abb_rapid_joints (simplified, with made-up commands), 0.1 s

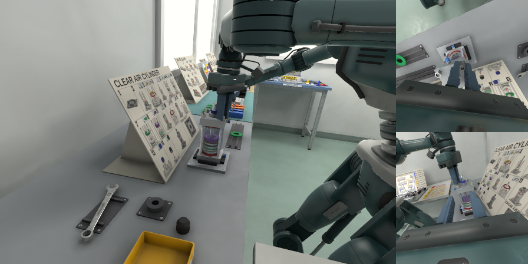R joints 39 70 -66 85 -6 70 -117, 424 -256 966, 12 99 -1, 99 -12 0, 34. L joints 87 9 -93 92 -93 87 -132, 420 -36 950, 1 0 -100, 57 82 1, 13. Torso joints 416. Base. Camera 376 608 1143, 16 -92 -37, -98 -20 7
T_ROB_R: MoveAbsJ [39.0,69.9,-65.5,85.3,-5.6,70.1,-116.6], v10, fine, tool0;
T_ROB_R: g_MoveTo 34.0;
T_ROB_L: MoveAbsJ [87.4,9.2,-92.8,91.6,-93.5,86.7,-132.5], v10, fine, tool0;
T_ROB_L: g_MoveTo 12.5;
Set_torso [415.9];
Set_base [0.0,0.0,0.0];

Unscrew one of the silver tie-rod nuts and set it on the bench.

T_ROB_L: MoveAbsJ [87.3,9.2,-92.7,91.6,-93.5,86.8,-128.8], v10, fine, tool0;
T_ROB_L: g_MoveTo 0.0;
